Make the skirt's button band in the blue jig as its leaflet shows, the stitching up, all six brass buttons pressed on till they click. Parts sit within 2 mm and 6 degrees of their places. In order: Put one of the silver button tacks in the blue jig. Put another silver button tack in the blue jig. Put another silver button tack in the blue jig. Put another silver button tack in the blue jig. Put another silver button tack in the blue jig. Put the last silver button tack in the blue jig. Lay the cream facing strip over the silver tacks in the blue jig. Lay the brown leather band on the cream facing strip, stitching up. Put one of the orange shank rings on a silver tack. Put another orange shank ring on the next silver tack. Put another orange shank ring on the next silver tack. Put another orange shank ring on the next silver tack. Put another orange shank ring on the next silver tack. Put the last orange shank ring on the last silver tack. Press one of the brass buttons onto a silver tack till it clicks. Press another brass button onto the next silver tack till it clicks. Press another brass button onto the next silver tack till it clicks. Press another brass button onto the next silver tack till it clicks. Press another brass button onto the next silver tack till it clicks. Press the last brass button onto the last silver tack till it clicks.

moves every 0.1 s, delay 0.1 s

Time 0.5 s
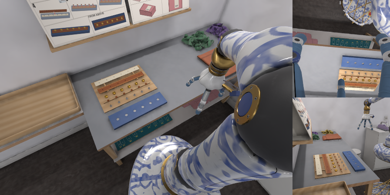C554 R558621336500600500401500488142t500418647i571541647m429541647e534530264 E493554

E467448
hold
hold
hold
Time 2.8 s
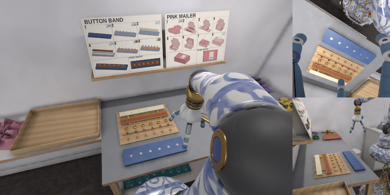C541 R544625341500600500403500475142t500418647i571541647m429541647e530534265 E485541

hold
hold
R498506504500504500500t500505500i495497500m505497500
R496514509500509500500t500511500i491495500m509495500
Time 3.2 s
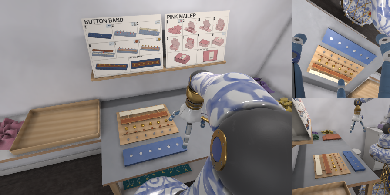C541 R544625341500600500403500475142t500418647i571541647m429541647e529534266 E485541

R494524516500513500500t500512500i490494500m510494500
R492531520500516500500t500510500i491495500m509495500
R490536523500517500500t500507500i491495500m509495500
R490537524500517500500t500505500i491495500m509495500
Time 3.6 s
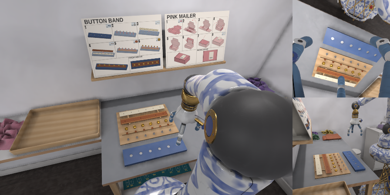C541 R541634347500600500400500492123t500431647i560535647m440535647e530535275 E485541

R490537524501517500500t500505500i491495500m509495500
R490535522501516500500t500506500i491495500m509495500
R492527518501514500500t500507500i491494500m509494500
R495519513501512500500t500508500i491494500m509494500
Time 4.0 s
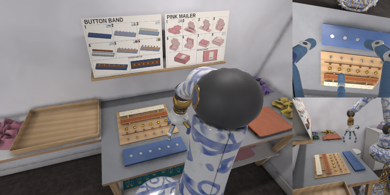C541 R537650357500600499401500516102t500438647i550529647m450529647e531538293 E485541

R497510507501507500500t500508500i490494500m510494500
R499503502t500508500i490494500m510494500
R500500500t500508500i490494500m510494500
Rt500508500i489494500m511494500
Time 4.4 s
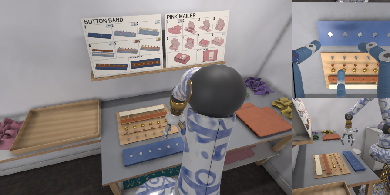C541 R535655360500600500404500527079t500447647i539522647m461522647e531540299 E485541

Rt500510500i489494500m511494500
Rt500512500i488494500m512494500
Rt500512500i488494500m512494500
Rt500513499i488493499m512493499
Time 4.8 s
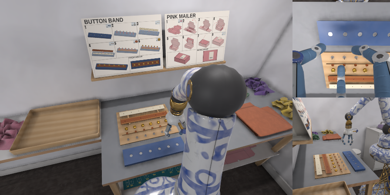C541 R535655360500600500404500527052t500459647i527515647m473515647e531540299 E485541

Rt500513499i489493499m511493499
Rt500513499i495497499m505497499
Rt500512500i496497500m504497500
R501501501t500511500i498499500m502499500
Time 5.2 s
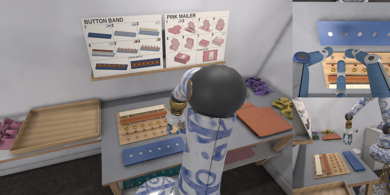C541 R535655360500600500404500527023t500474646i514508647m486508646e531540299 E485541

R502506507t500503499i492496497m508496497
R503514516t500501500i499500500m501500500
R504524528t500501499i498499499m502499499
R505531537t500512495i489493493m511493493
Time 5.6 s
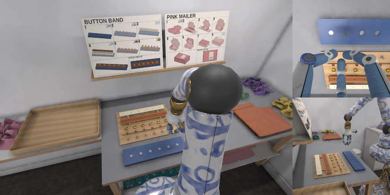C541 R536658363500600500404500527011t500482646i510506645m490506645e531542303 E485541

R506534541t500500501i502501501m498501501
R506534540t500499501i500500501m500500501
R505528532t500504498i493497496m507497496
R504520523t500499501i501501501m499501501
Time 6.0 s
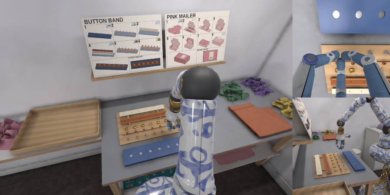C541 R538672379500600499404500527007t500486646i509505645m491505645e533554321 E485541

R503510512t500500501i504503502m496503502
R501503505
hold
hold
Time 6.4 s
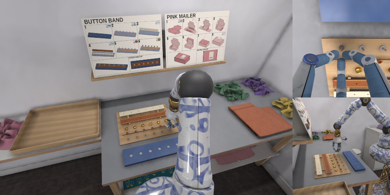C541 R539677386500600499404500527009t500486646i510506646m490506646e534559327 E485541

R500506499i501500500m499500500
R500513498
R500515498
R500513499
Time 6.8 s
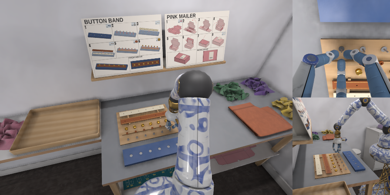C541 R539680386500600500404500527012t500486646i512507646m488507646e534560328 E485541

R500509500
R500506500
hold
hold
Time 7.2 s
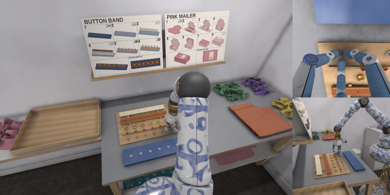C541 R539684386500600500404500527012t500486646i512507646m488507646e534562330 E485541

hold
R500500500t500504500i496498500m504498500
hold
Rt500504500i496498500m504498500
Rt500504500i496497500m504497500
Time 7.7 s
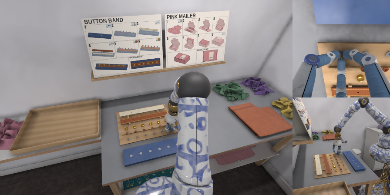C541 R539685386500600500404500527007t500489646i510506647m490506647e534563330 E485541

Rt500504500i496497500m504497500
Rt500504500i496497500m504497500
Rt500502499i496498498m504498498
Rt500505496i492496494m508496494
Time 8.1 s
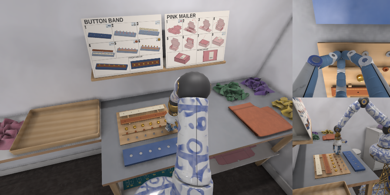C541 R539685386500600500404500527001t500491647i507504648m493504648e534562330 E485541

Rt500508494i488494491m512494491
Ri489494493m511494493
R500497500t500508496i490494494m510494494
R500493500
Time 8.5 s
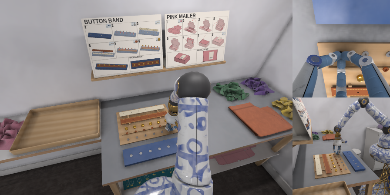C541 R539685386500600500404500527000t500492646i506504646m494504646e534563330 E485541

R501487496499500499500
R503481488497500499500
R506482477495500499500
R509489466493500498500
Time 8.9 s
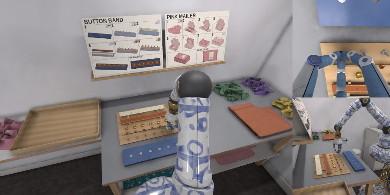C541 R540680383501600498404501527000t500492646i506504646m494504646e534559327 E485541

R510495460492500498500
R510498460492500498500
R509500466492501498500
R506500476493501498500
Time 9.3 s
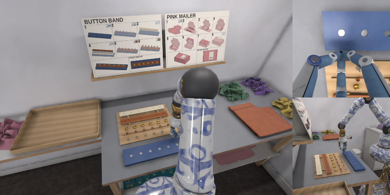C541 R544677368503599489404506526000t500492646i506504646m494504646e534554321 E485541

R503500486495500499500
hold
hold
R500500500
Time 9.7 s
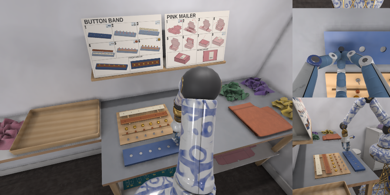C541 R546677361505598482404509526000t500492646i506504646m494504646e534553320 E485541

hold
R500503499
R500508498
R500510497
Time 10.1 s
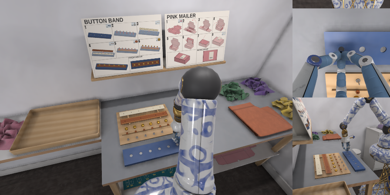C541 R546677361505598482404509526000t500492646i506504646m494504646e534553321 E485541

R500510498
R500508499
R500505499
R500503500
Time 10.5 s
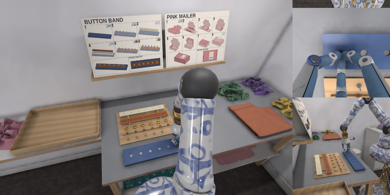C541 R546681360505598482404509526000t500492646i506504646m494504646e534555323 E485541

R500502501501500500500
R500502500504500501500
R500501499508500502500
R500501498511500503500
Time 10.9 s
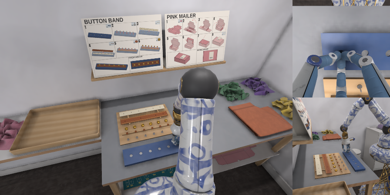C541 R546683360504599484404508527000t500492646i506504646m494504646e535555323 E485541

R501501496512500503500
R501500496509500502500i491493494m509494494
hold
R500500500
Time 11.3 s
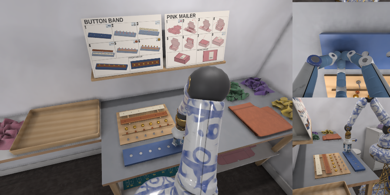C541 R546683359501600499404501527000t500492646i506503646m494503646e537551318 E485541

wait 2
Rt500504498i495497497m504497497
Rt500499500i499500500m501500500
Ri501500500m499500500
Rt500498500i502501500m499501500
Rt500498500m498501500
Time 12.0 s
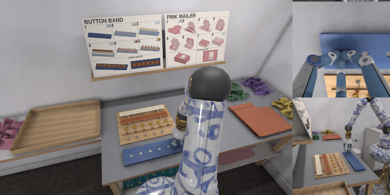C541 R546683359500600500404501527002t500490646i507504647m493504647e538551317 E485541

Rt500497500i503501500m498501500
Ri503501500m497502500
Ri503502500m497502500
Ri502502500
Rm498501500
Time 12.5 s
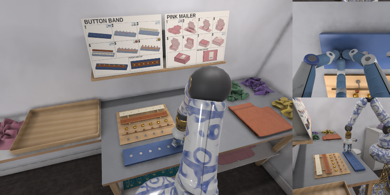C541 R546683359500600500404501527009t500487646i511505646m489506646e538551317 E485541

R500497500t500499500
R500491500
R495487506
R487487515
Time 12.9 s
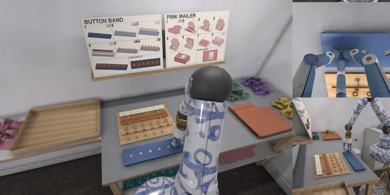C541 R546680359501600500404501527012t500486646i512506646m488507646e538550316 E485541

R479490525
R473495533
R470499536
R470500535
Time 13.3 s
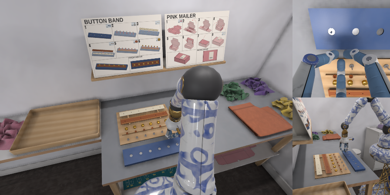C541 R536677370501600499404501527012t500486646i512506646m488507646e533551318 E485541

R474500530
R481501521
R489501513
hold
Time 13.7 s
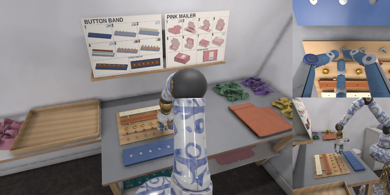C541 R527677381501600499404501527012t500486646i512506646m488507646e528556325 E485541

R499499501
hold
hold
hold
R500507500
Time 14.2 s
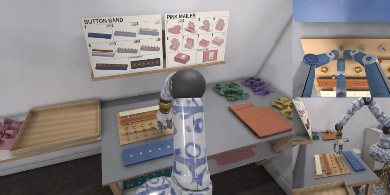C541 R526677382500600499404500527012t500486646i512506646m488507646e528557325 E485541

R500514499
R500516499
R500513500
R500510500
